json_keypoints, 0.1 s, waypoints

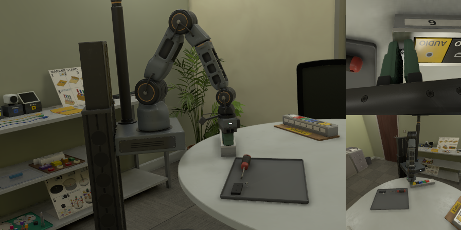R 350 -139 62, 1 0 -100, 0 100 0, 7. Base. Camera 11 -1572 483, 8 98 -20, 99 -10 -7
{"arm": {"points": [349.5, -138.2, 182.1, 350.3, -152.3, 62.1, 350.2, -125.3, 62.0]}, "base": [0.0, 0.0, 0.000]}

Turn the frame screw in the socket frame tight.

{"arm": {"points": [349.3, -138.3, 181.9, 350.3, -159.4, 62.0, 349.9, -118.4, 61.8]}}
